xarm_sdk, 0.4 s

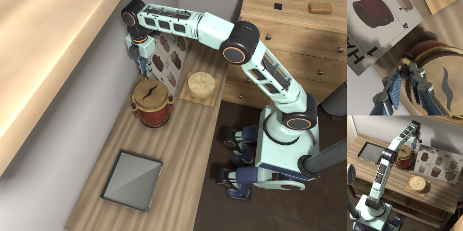R 652 -75 240, 0 0 -100, -95 30 0, 17. Base. Camera 344 481 950, 15 -46 -88, -96 -28 -2
arm.set_servo_cartesian([651.6, -74.9, 239.9, -180.0, 0.2, -107.8])
arm.set_gripper_position(106)
base.move(0.0, 0.0, 0.0)

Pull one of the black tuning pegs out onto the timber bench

arm.set_servo_cartesian([650.9, -76.1, 246.8, -179.7, 0.1, -56.4])
arm.set_gripper_position(0)
base.move(0.0, -0.2, 0.0)
